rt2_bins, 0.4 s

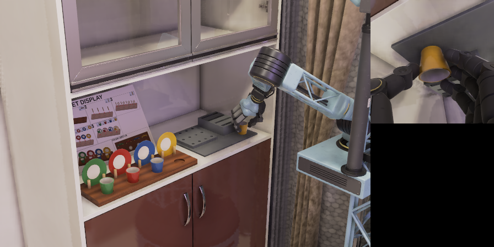R 616 78 59, 51 -9 -86, 38 91 13, 48, tips 0 -33 175, 30 27 177, 0 39 178, -30 27 177. Camera -949 1700 970, 72 -58 -37, -63 -77 -1

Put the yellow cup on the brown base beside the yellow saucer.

0 127 140 149 126 128 119 200 128 128 128 128 128 128 128 128 128 128 128 128
